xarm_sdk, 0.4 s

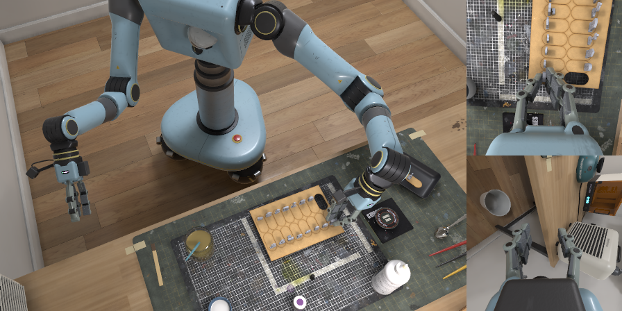R 776 -36 805, 68 43 -59, 50 33 80, 52. L 533 593 787, 34 -28 -90, -70 -71 -5, 5. Camera 991 505 1788, -47 -20 -86, -37 93 -2
right.set_servo_cartesian([776.3, -36.1, 804.7, 126.4, 0.3, 122.9])
right.set_gripper_position(423)
left.set_servo_cartesian([532.8, 592.7, 786.9, -177.1, -26.0, -45.7])
left.set_gripper_position(42)

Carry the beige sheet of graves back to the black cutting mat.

right.set_servo_cartesian([776.3, -36.2, 804.6, 126.4, 0.3, 122.9])
left.set_servo_cartesian([532.6, 592.5, 781.7, -177.1, -26.1, -45.7])
left.set_gripper_position(0)
